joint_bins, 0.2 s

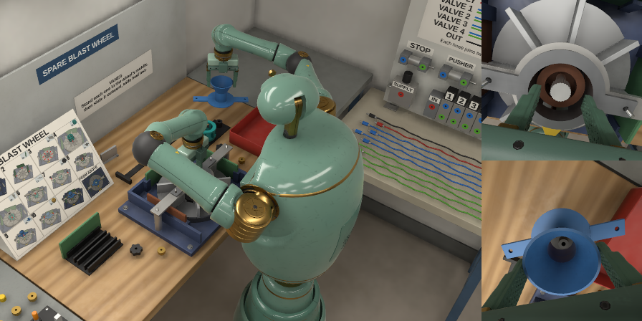R joints 87 60 -69 76 126 -124 -65, 526 -456 163, 1 2 -100, -85 -53 -2, 87. L joints 116 3 -114 99 129 -78 104, 396 -35 115, -1 0 -100, -12 -99 0, 54. Torso joints 336. Base. Camera -313 1114 1438, 31 -66 -69, -88 -47 5

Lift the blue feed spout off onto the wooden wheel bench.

111 118 136 84 100 154 96 179 128 128 128 129 128 128 128 125 128 128 128 128
